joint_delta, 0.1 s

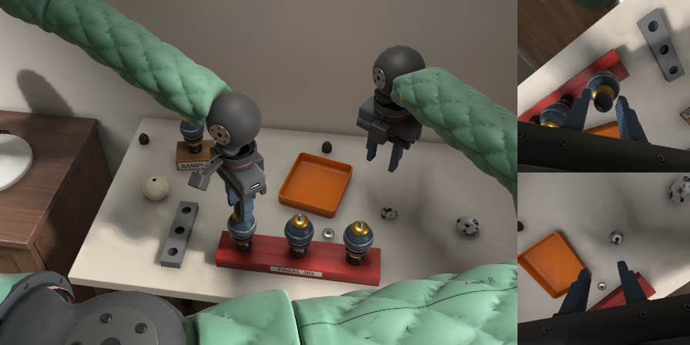R joints 87 66 -94 107 -94 84 -115, 730 -431 152, 0 0 -100, -41 -91 0, 39. L joints 100 7 -108 113 93 -71 -117, 540 -196 152, 0 0 -100, 65 76 0, 36. Torso joints 712. Base. Camera -78 -430 913, 67 21 -71, 28 -96 -2

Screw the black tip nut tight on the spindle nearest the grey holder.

L507498494500505508789500 B500500500
